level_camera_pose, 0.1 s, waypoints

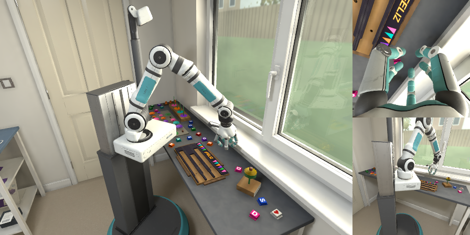R 259 638 977, 13 97 22, 99 -14 2, 45, tips 0 -34 147, 27 -9 147, 17 23 147, -17 23 147, -27 -9 147. Base. Camera 776, -2 42 91, 100 6 0
R565659494513597522599486502045t500500500i500500500m500500500r500500500l500500500 B500500500

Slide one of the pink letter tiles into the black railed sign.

R570666488515595525599487488030t500504498i494502497m496495497r504495497l506502497
